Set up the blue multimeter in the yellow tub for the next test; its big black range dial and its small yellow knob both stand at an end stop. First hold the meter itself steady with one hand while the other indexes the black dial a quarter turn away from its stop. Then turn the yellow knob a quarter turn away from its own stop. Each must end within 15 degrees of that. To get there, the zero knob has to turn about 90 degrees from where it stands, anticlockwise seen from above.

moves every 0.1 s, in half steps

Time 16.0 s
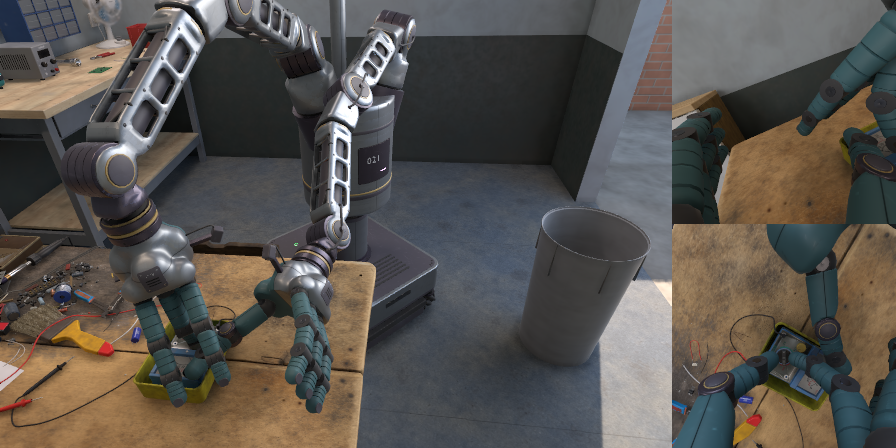C534 R426654394516598507537501407015t500477732i537664707m500520735r463665706e443520486 L461648360464513408413531539202t500620732i537383735m500383735r463383735e505591542

R500506504 L503502508
R500502502 L503500508
R500500502
Rm500501500
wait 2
R500504502t500503500m500497500 L503502508
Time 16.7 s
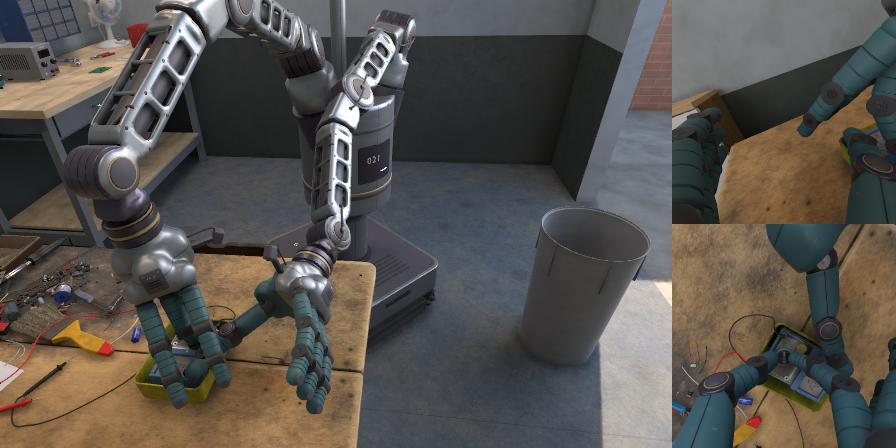C534 R426655394516599507537501407015t500477732i537664707m500520734r463665706e443520486 L461648360464513408413530539202t500619732i537383735m500383735r463383735e506592542

R500506502t500504500m500495500 L503506508
R500508502
R502508502498500498500t500504500m500495500 Lt500502499
Rt500504501m500495500
Rm500494500
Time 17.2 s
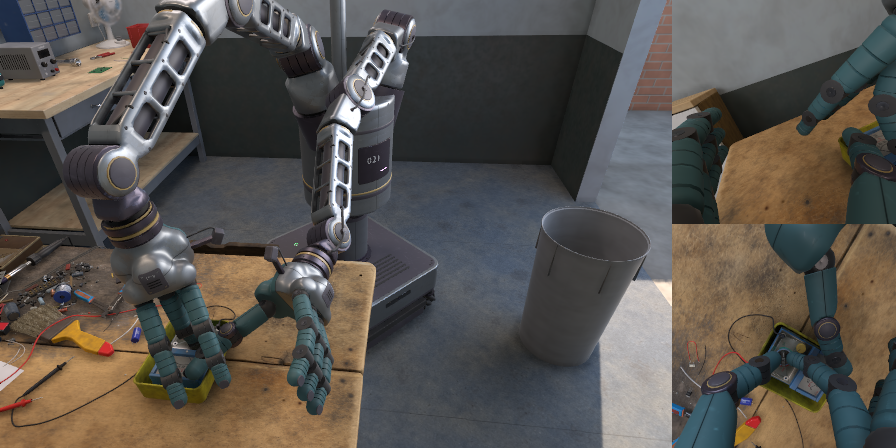C534 R426655394516599506537500407007t500481732i537664707m500516735r463665706e443521486 L461649360463512408412529539202t500618732i537383735m500383735r463383735e507593542

R500508504t500504500m500494499 Lt500503499
Rt500505500m500493499
Rt500502499m500496498
Rt500505498i500497503m500491496r500498502 Lt500504499
Rt500506498i500495505m500489496r500496503
Rt500507498i500493506m500488496r500495504 Lt500504498
Ri500492507m500487495r500496504
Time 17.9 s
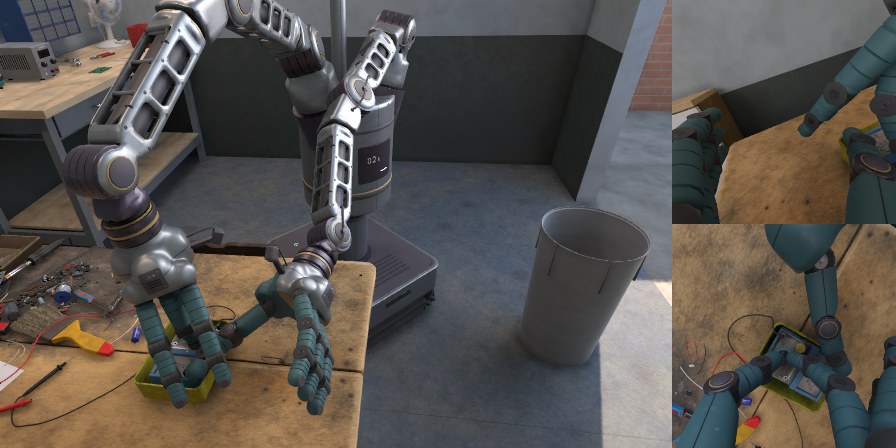C534 R426655394516598506537500407004t500483732i537659711m500515735r463660710e443520486 L461649360463512408412528539202t500619733i537383735m500383735r463383735e507593542

R501508506500502500500t500508497m500486495r500492506
R501508506500512500500i500494504m500485494
R501508506500524500500t500509497i500498502m500484494 Lt500504498
R499508506500532500500t500509496i500498501m500483493r500495503
R499508506502536500500t500510496i500497502m500482492r500496503e510504499
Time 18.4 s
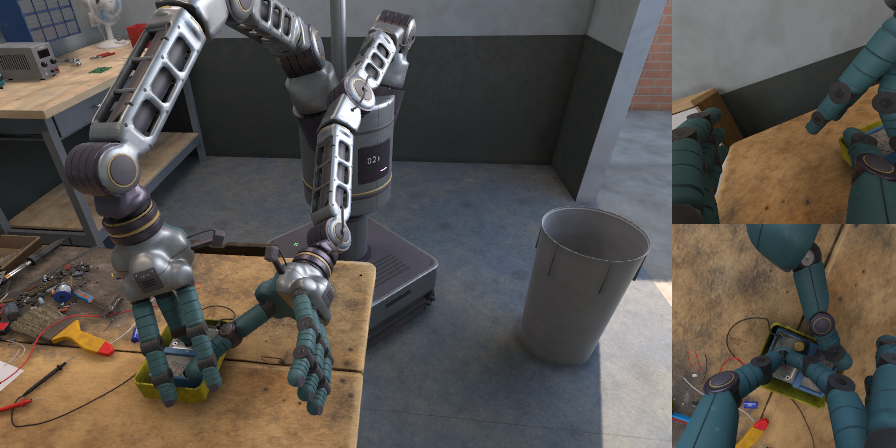C534 R426655394517599503523499403003t500483732i537654716m500515735r463651717e443518487 L461649360464512408412529538202t500619732i537383735m500383735r463383735e507593542

R499508508502538500500i500501499m500481492r500496503e510504497
R499508508502540500500t500511496i500507495m500480492r500497502e508502497
R499508508502540498500i500508494m500479491r500497502e508502497
R501508508502540500500t500512495m500478490r500497502e508502497
R501508508502538500500t500513495m500477490r500497502e508502497
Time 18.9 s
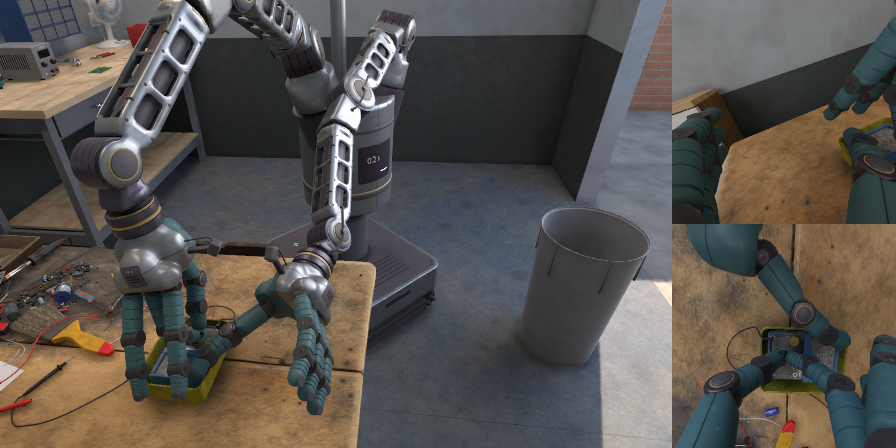C534 R426655394517598497487499401003t500484732i537650718m500515735r463646720e445513489 L461649360464512408412529538202t500619732i537383735m500383735r463383735e507593542

R501508508502538500500i500502498m500475489e510502497
R501508508502538498500t500514494i500502498r500497502e512504495 Lt500504499
R501508508502538500500t500515494i500502498m500473488r500497502e512504495
R501508508502538500500e513504495
R501508510502538500500t500516493i500504497m500471486r500497502
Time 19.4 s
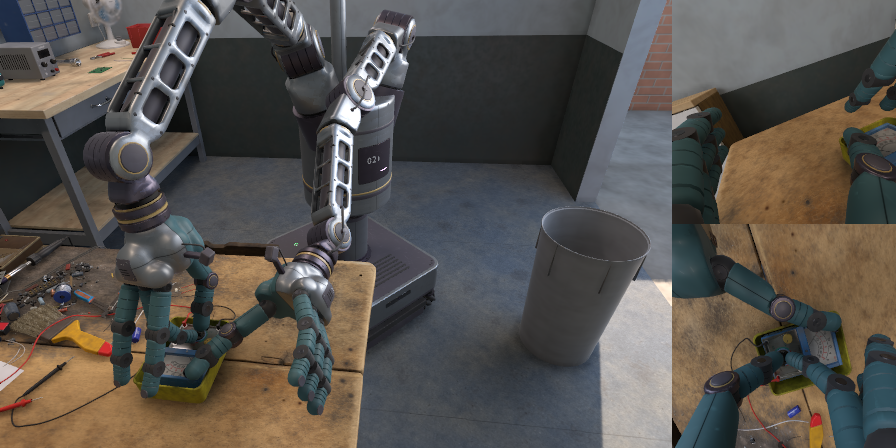C534 R426655394515598491454498411003t500484731i537645722m500515735r463642723e449509491 L461649360463512408412529538202t500620732i537383735m500383735r463383735e507593542

R501508508502538498500
R503508508504538498500t500517492m500469485r500497502
R503508510504538498500 Lt500504498
R503510510502538500500t500518492i500503498m500467484r500497502
R503510510502540500500t500519492r500497502
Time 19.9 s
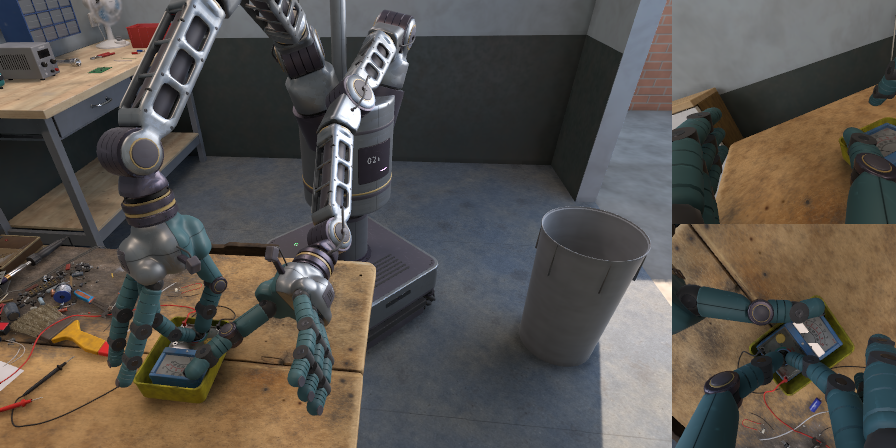C534 R426655394511598485426498432002t500484731i537646722m500515735r463639725e454505492 L461649360463512408412528539202t500620732i537383735m500383735r463383735e507593542

R503510510504540498500t500520491i500502498m500466483r500497502
R503510508504538498500m500465482r500497501
R503510508504536498500t500521490i500499500m500464481r500497501
R503510510504530498500i500494504m500463481r500497501
R503510510504522498500t500522489i500491505m500462480r500498501
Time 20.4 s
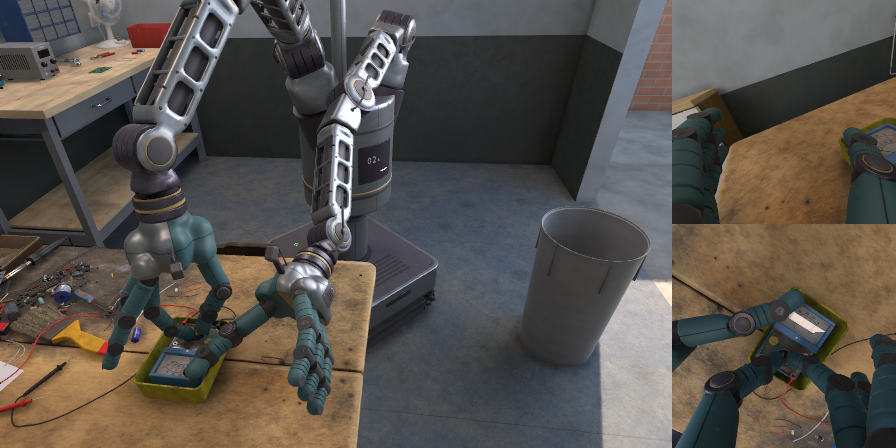C534 R426655394506598482408498460002t500484731i537646721m500515735r463633728e460503492 L461649360463512408412529539202t500620732i537383735m500383735r463383735e507593542

R503510508502512498500
R503510508502506498500t500523489i500494504m500460479r500497501 Lt500503498
Rt500524488i500492504m500459478r500497502
hold
Rt500525488i500496502m500457477r500497502
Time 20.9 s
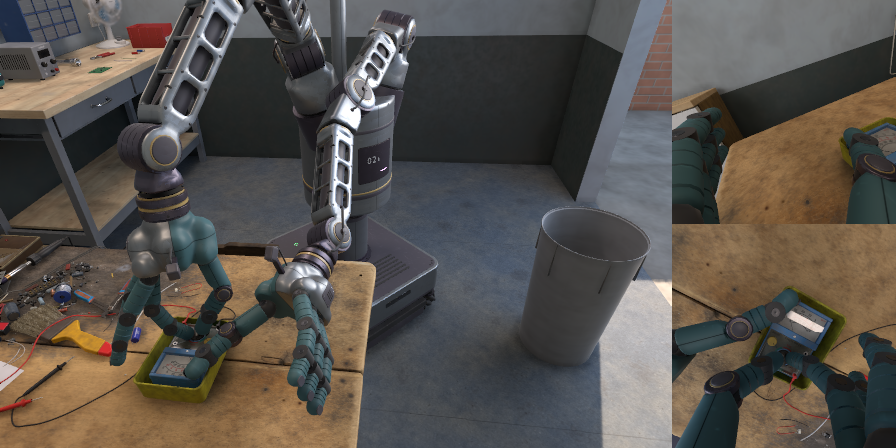C534 R426655394504598482406498466002t500485731i537632729m500515735r463630730e461503493 L461649360463512408412529539202t500620731i537383735m500383735r463383735e507593542

Rt500526487i500495502m500456476r500497501
Rt500520491i500496502m500466483 Lt500503499
R503506508t500507497i500499500m500488495r500501500
R503504508t500499500i500503499m500501500r500503499
R503502508t500498500m500501500
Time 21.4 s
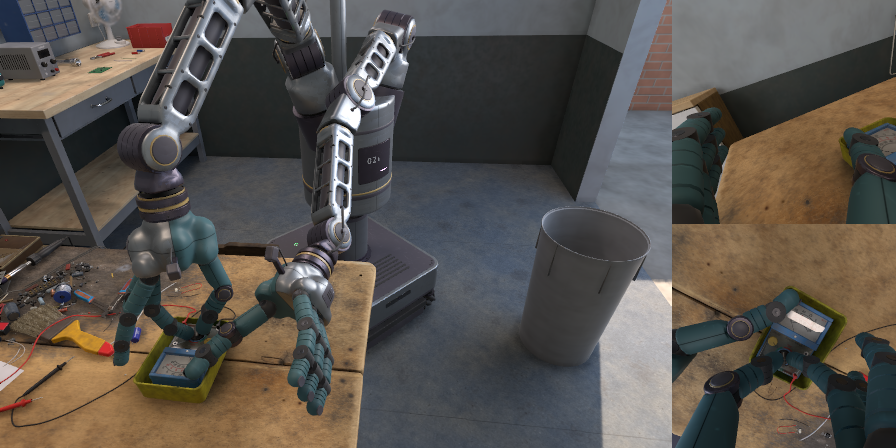C534 R426655395505598482406498466004t500484731i537631730m500516735r463629730e461503493 L461649360463512408412528539202t500620731i537383735m500383735r463383735e507593542

R501500508t500498500m500502500
R501498506t500497500m500502500 L503498508t500503499
R501494506502500498500t500496500m500504500 L503492508
R500490504t500497500 L501486508
R500486502t500499500m500504500 L503480508500500496500t500502500
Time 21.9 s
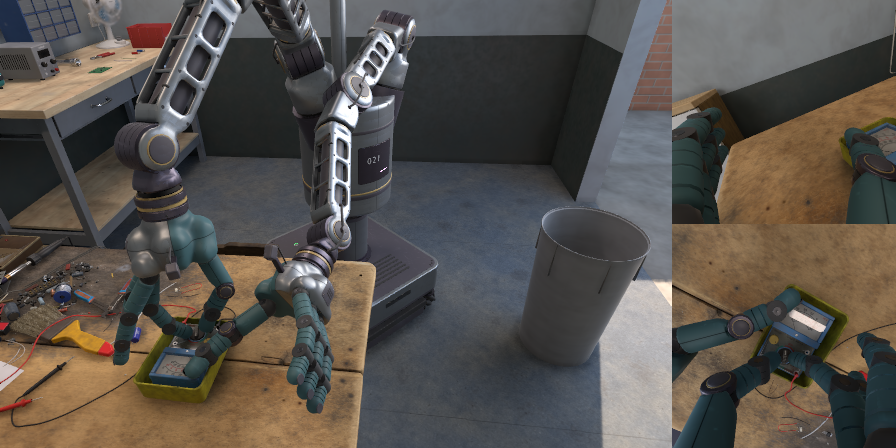C534 R426654395506598483406500466012t500480731i537632729m500520735r463630730e461503493 L461648360463513408413530539202t500622731i537383735m500383735r463383735e505591542

R500472502502500500500t500499500i500513492m500501500r500514492 L515472506t500501500e492490499
R504456500504502502500i500521487m500499499r500522487 L530464503t500498501
R511444493513506505500i500521486r500521486 L560460500t500497501
R518446484521508506500t500499501i500519486r500519486 L592458496
R518466482521508508500i500513490m500499500r500514489 L608462493
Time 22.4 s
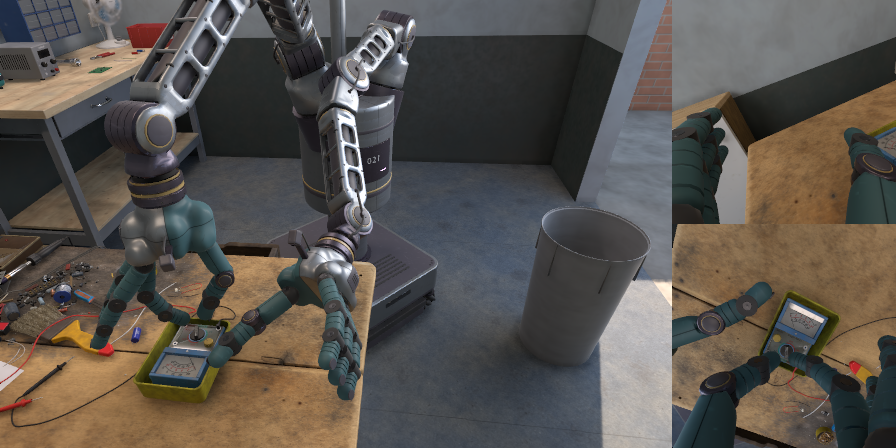C534 R428644393503600493404500471013t500479732i537658712m500520734r463657713e466503492 L475640360464513408413530538202t500620732i537383735m500383735r463383735e503581542

R513486487517506506500i500509493r500510492 L608468493e544482481
R508496495510504503500 L596472494
R504498500504502502500i500501499r500502498 L580474497
L564482499
R502496504500500500500 L546486499
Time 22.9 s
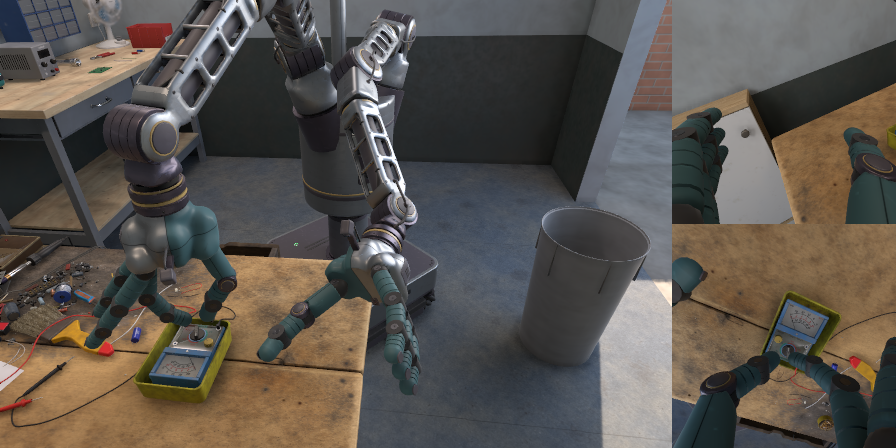C534 R430643392500600500404500474013t500478732i537662709m500520734r463664707e469510488 L496635358463513408413530539202t500620732i537383735m500383735r463383735e511574538

Ri500502498 L524490499
hold
Ri500503497 L498494504
hold
R502496502
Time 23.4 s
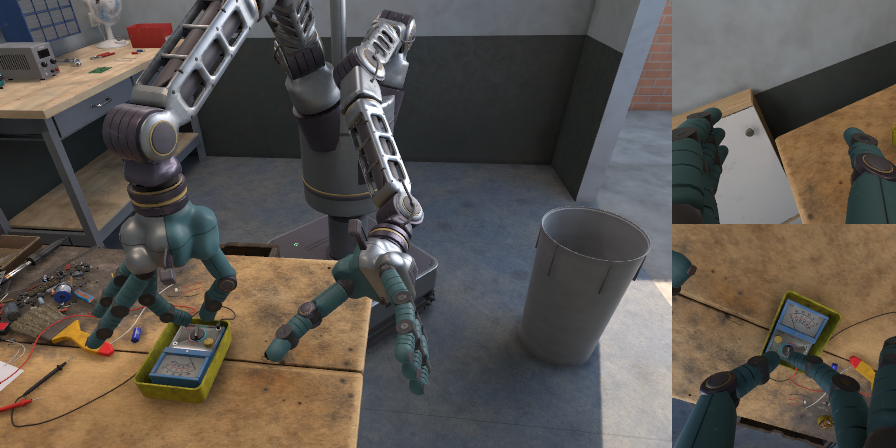C534 R429643392500600500404500474013t500478732i537661709m500520734r463664707e469510488 L498634357464513408413530539202t500620732i537383735m500383735r463383735e513574538

Ri500504496 L500496504
L498496504
R500494504 L498496504
hold
L500496504
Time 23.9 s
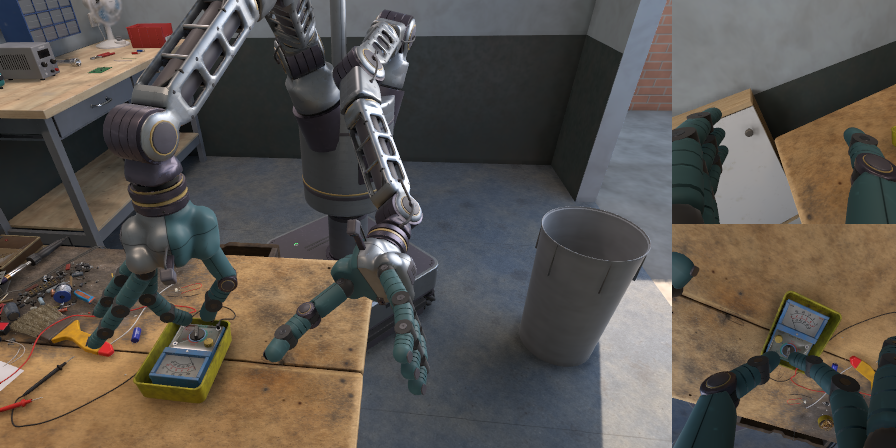C534 R430643392500600500404500474013t500478732i537661710m500520734r463664707e469510488 L498635357464513408413530539202t500620732i537383735m500383735r463383735e513574538

hold
hold
R508508495t500501500i500503497
R513522487500498500500t500507498i500501499m500491497r500497503
R516534484t500503500i500503497m500498500r500501500
R513536489t500505498m500495498r500499501
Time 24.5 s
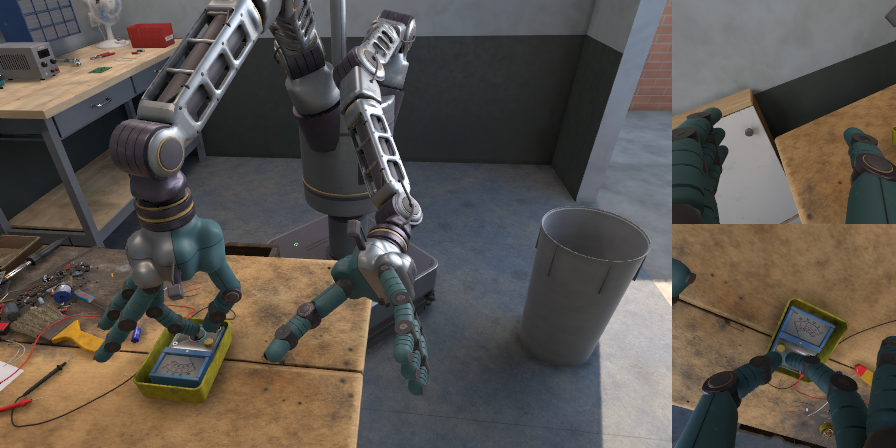C534 R432649389500600501404500473005t500482732i537659711m500515733r463663707e470515485 L498635357464513408413530539202t500620732i537383735m500383735r463383735e513574538

R508530495t500511496i500500499m500485494r500496504
R502522500t500501500i500505496m500499500r500502498
R502514502t500505498i500502498m500493498r500499500
R502512502t500496502i500510491m500505503r500504496
R502510502i500506494
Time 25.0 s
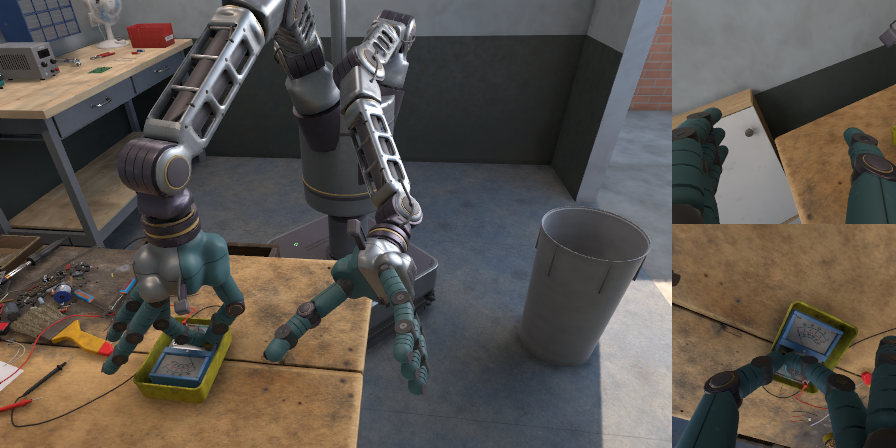C534 R433655388500600500404500473000t500486730i537659711m500512733r463662708e470519483 L498634358464513408413530539202t500620732i537383735m500383735r463383735e513574538

R500514502t500495502
R500518502i500506494
R500520502t500494503i500506494
Rt500493504i500506494
Rt500492504i500506494
Rt500491505i500507494
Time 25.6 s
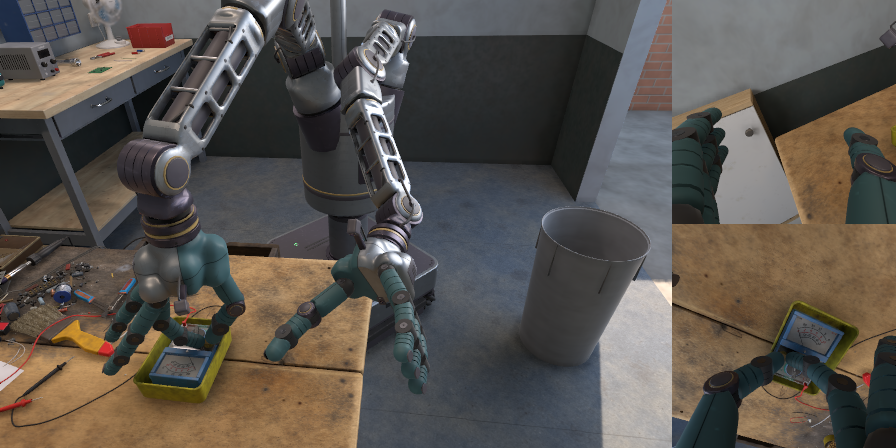C534 R433655388501600500404501473001t500486729i537657713m500515734r463664707e469520483 L498634358464513408413530539202t500620732i537383735m500383735r463383735e513574538

Rt500490505i500507494
Rt500495504
Rt500500502
hold
Rt500500502
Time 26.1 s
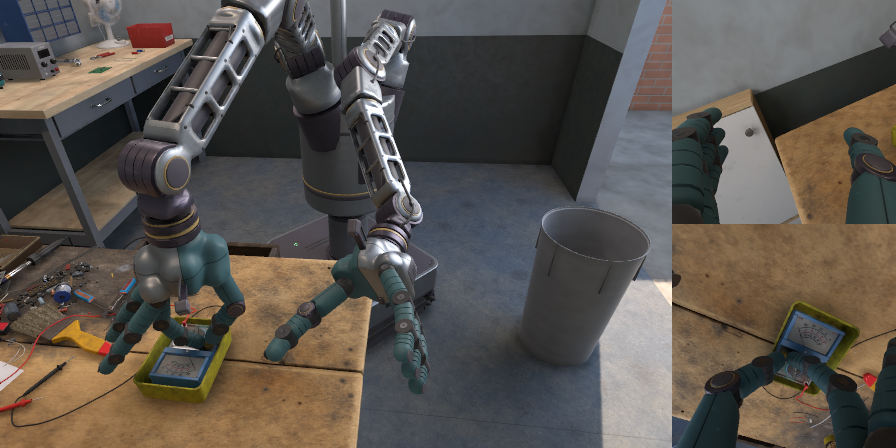C534 R433655388501600500404501473000t500488729i537664707m500516735r463664707e469520483 L498634358464513408413530539202t500620732i537383735m500383735r463383735e513574538

Rt500500503
hold
Rt500497502
Rt500499500i500498501m500492497r500497503
Rt500499500i500497503m500491497r500494505
Rt500500501i500497503r500493506
R496518500498498502500t500501501i500494505r500494505
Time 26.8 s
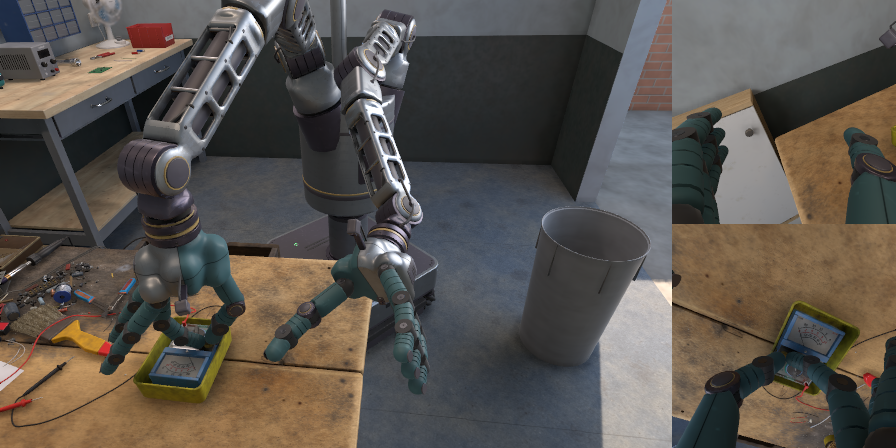C534 R433655388501600500404501473000t500488729i537662709m500515734r463659711e469520483 L498634358464513408413530539202t500620732i537383735m500383735r463383735e513574538

R498518500498486502500i500497502
R498518500498474502500r500497502
R498518502500466502500e499522492
R498518502500462502500
R498518502500462502500
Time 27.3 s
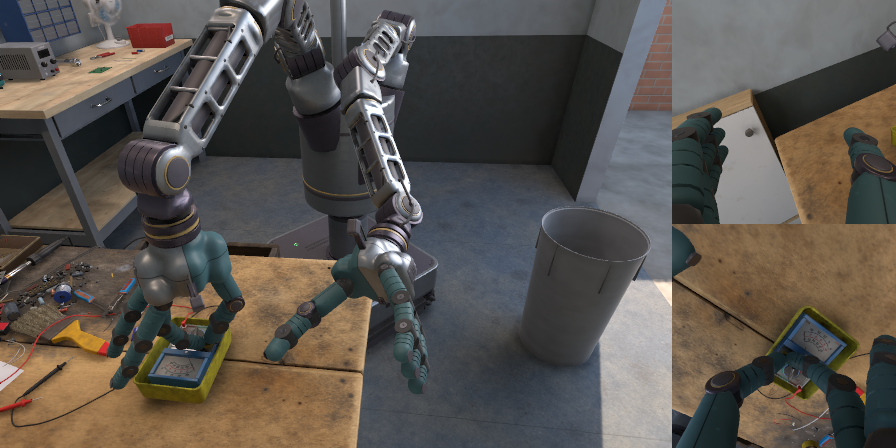C534 R433655388501600500413500451000t500488729i537652717m500515734r463654715e468520483 L498634358464513408413530539202t500620732i537383735m500383735r463383735e513574538

R498518502500462502500
R500518502500462502500
R500520502500460502500
R500520502500460500500
R500520502500462500500
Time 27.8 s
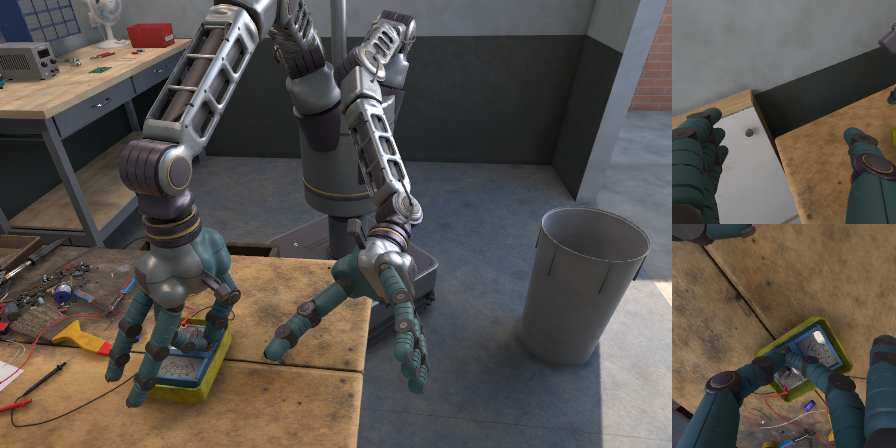C534 R433655388500600500435500424000t500487730i537652717m500513733r463654714e465519484 L498634358464513408413530539202t500620732i537383735m500383735r463383735e513574538

R500520502500462500500
R500520502500462502500
R500520502498462502500
R500520502498460500500
R500518502500460500500
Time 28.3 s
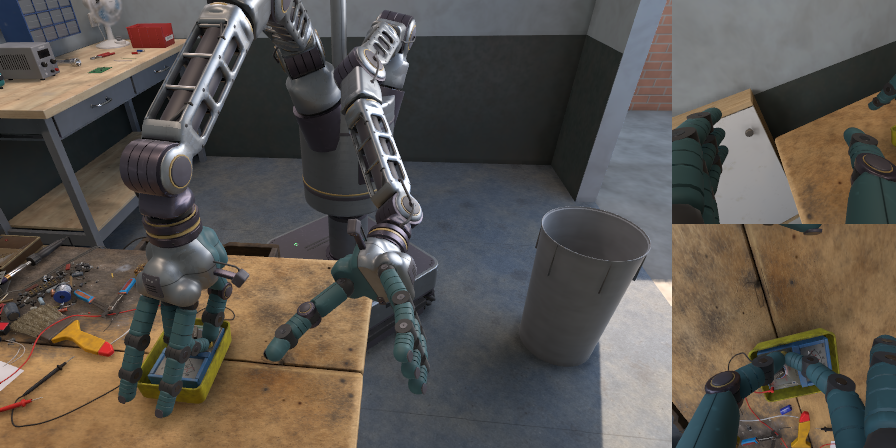C534 R433655388500600499465500406000t500487730i537652717m500513734r463654714e462517484 L498634358464513408413530539202t500620732i537383735m500383735r463383735e513574538

R500520500500462502500
R502520500500462502500
R502520502498462500500
R501518506500462500500
R501518506500462500500
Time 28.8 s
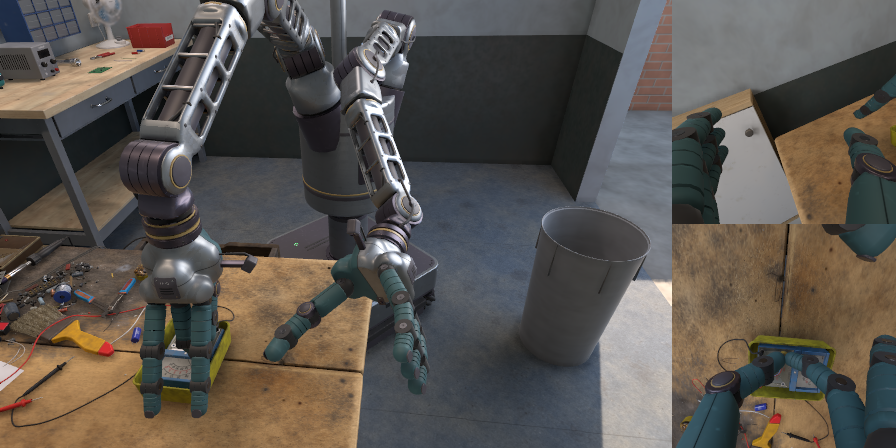C534 R433655387500600500500500400000t500488730i537652717m500513734r463654714e459517485 L498634358464513408413530539202t500620732i537383735m500383735r463383735e513574538

R502518504500460500500
R502518504500462500500
R502518504500464500500
R502518504500468500500
R503518506500480500500
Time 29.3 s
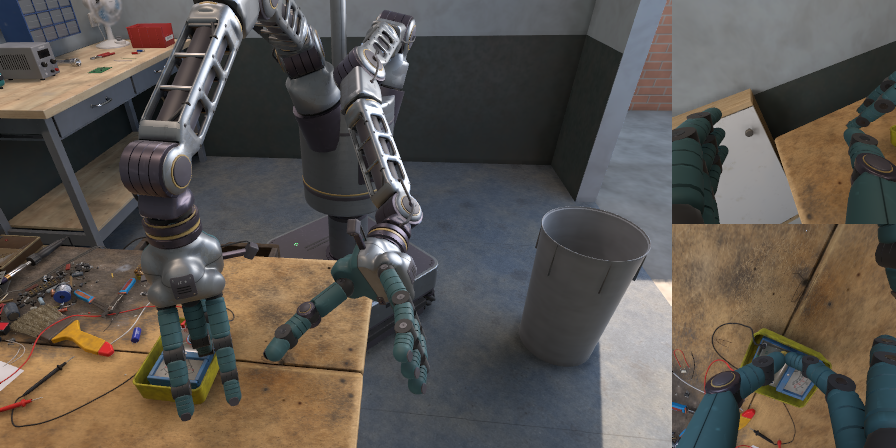C534 R433655387500600500533500406000t500488730i537652717m500513734r463654714e457517485 L498634358464513408413530539202t500620732i537383735m500383735r463383735e513574538

hold
hold
R502506504i500507495
R503494506t500499501m500497499r500503498
R503484506t500496501i500506495m500500499r500507495
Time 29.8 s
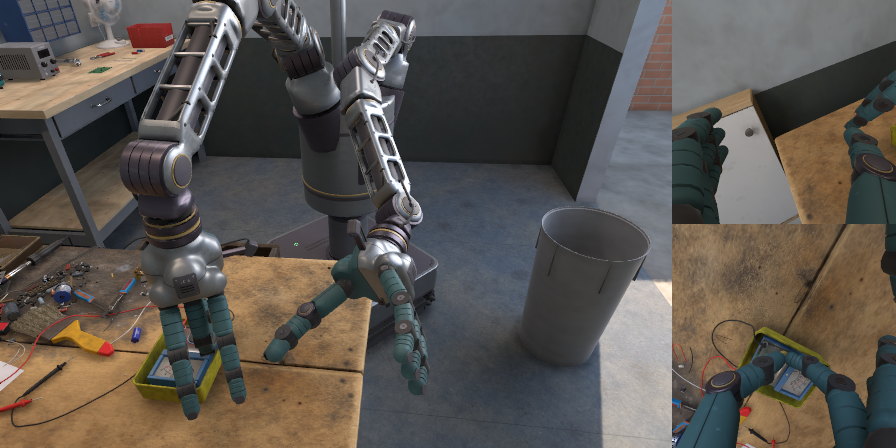C534 R434655387500600500536500407000t500487730i537656714m500513734r463655714e456516485 L498635357464513408413530539202t500620732i537383735m500383735r463383735e513574538

R503472506t500494502i500508493m500502501r500509493
R500462504m500503501
R500460502r500503497
R500470502
R500482504t500499500
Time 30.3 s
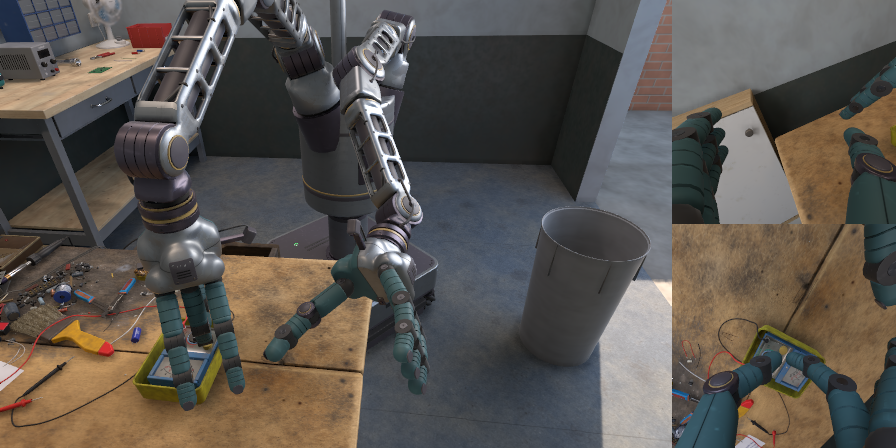C534 R434648387500600500536500407005t500482732i537664707m500516735r463664707e456512488 L498634357464513408413530539202t500620732i537383735m500383735r463383735e513574538

R500490504
hold
R500494502
hold
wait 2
R501478506t500495500m500506500
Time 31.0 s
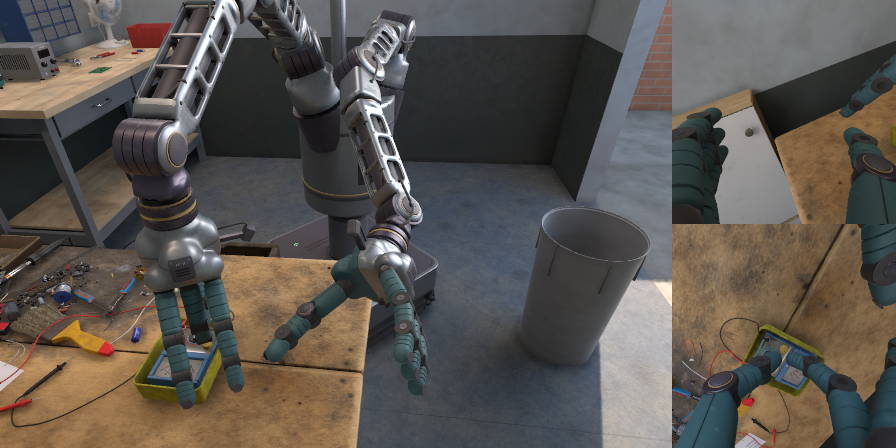C534 R434647387500600500536500407006t500482732i537664707m500516735r463664706e456512488 L498635357464513408413530539202t500620732i537383735m500383735r463383735e513574538

R501458510t500489500m500511500
R504436518t500484500m500516500e508472515
R507430529t500482500m500517500e508464521
R508436537t500481500m500518500
R506450540t500481500m500518500
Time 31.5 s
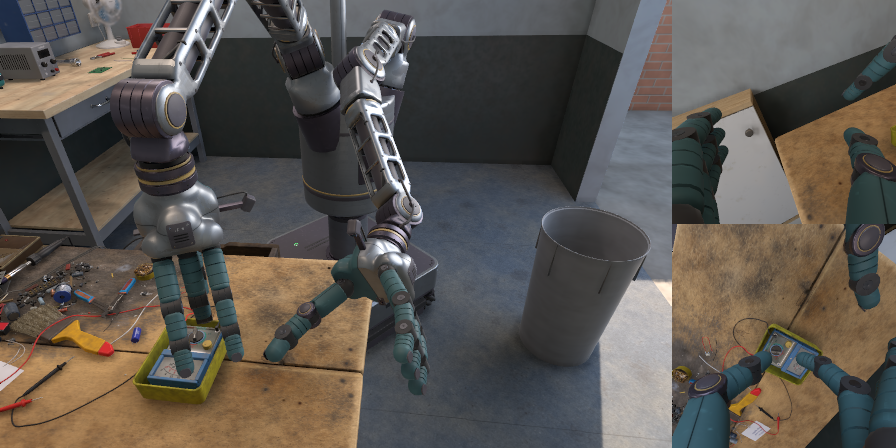C534 R435633392500600499536499407046t500462732i537664707m500536735r463664706e457501495 L498635357464513408413530539202t500620732i537383735m500383735r463383735e513574538

R504466534t500485500m500514500
R505476526
R502486516
hold
hold
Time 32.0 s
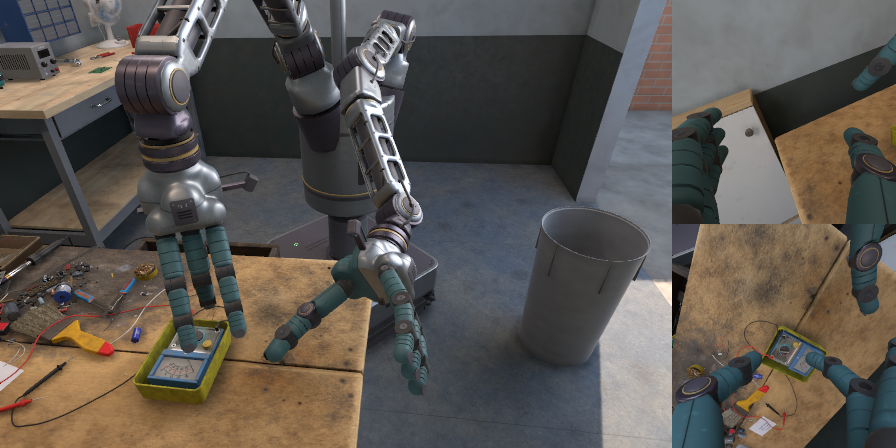C534 R435628397500600499536500407075t500447732i537664707m500550735r463664706e457495499 L498635357464513408413530539202t500620732i537383735m500383735r463383735e513574538

R500496502500500500500
hold
hold
hold
hold
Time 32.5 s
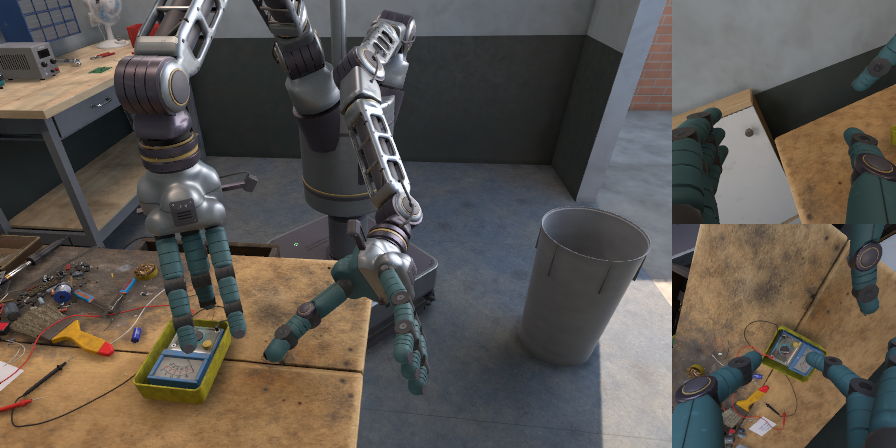C534 R435629397500600500536500407075t500447732i537664707m500550735r463664706e457495499 L498635357464513408413530539202t500620732i537383735m500383735r463383735e513574538

hold
hold
hold
hold
hold
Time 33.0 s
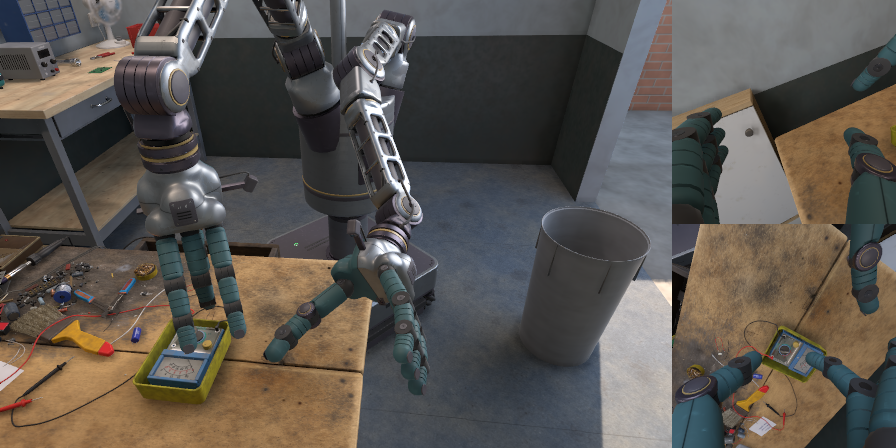C534 R435629397500600500536500407075t500447732i537664707m500550735r463664706e457495499 L498635357464513408413530539202t500620732i537383735m500383735r463383735e513574538

done
